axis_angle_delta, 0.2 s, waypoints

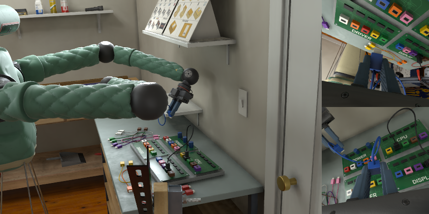R 664 -28 271, 76 5 -65, -11 -97 -20, 19. L 823 99 208, -60 -17 -78, 31 -95 -3, 19. Base. Camera 262 -1561 745, 28 92 -28, 95 -31 -5

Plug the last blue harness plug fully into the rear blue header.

right position: -0.2 -1.5 -5.4; rotation: -0.77 -0.46 0.44 6.7; gripper: 0.0
left position: 0.4 0.3 -2.5; rotation: -0.13 0.28 -0.95 8.1; gripper: 0.0
base: 0.0 0.0 0.0
